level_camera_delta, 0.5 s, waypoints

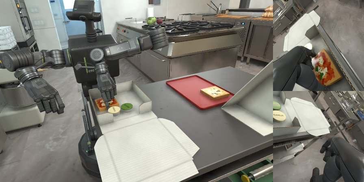R -320 340 519, 3 100 -6, 84 -6 -54, 27, tips 16 18 106, 16 76 107, 6 44 74, -10 40 66, -22 39 60. L -172 415 705, 0 100 1, -37 -1 93, 66, tips 14 7 124, 15 -104 124, 6 -43 74, -9 -40 65, -22 -40 59. Base. Camera 1279, -3 46 89, 100 6 0

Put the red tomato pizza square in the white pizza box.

R500499500500500500501t500500500i500500500m500500501r500500500l500500500 L500495501499500500508t502506499i501497499m500500500r500500500l500500500 B500500500
